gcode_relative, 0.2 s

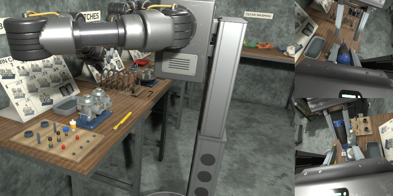R 408 -32 1133, 0 71 -71, 100 0 0, 48. L 408 18 1125, 0 -74 -67, -100 0 0, 33. Base. Camera -19 987 1428, 18 -90 -40, -97 -23 6

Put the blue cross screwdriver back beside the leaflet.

T1 G91 G1 X0.0 Y12.4 Z-12.6
T2 G91 G1 X0.0 Y0.0 Z0.0 A0.0 B0.0 C0.0 S0.1
